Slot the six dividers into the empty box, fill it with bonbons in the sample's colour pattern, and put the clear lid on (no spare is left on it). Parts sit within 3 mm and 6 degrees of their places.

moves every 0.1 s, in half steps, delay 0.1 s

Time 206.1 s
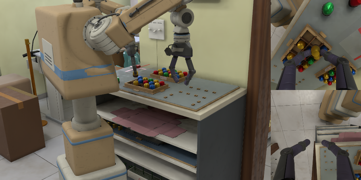C519 R541591541500600500434500575030t500476646i500523646e539503490 L497614665514599500498500600023t500519646i500480646e448526695

hold
hold
hold
L497514500
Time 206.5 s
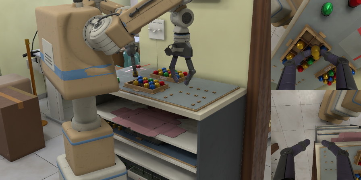C519 R541591541500600500434500575030t500476646i500523646e539503490 L496614666514599500498500600023t500519646i500480646e447526695

L497532500
L497540500
L497534500
L497526500
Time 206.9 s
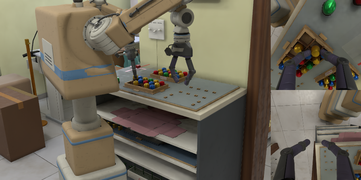C519 R541591541500600500434500575030t500476646i500523646e539503490 L496622666514599500498500600023t500519646i500480646e448530696

L499518498
L497508497
hold
L497498500
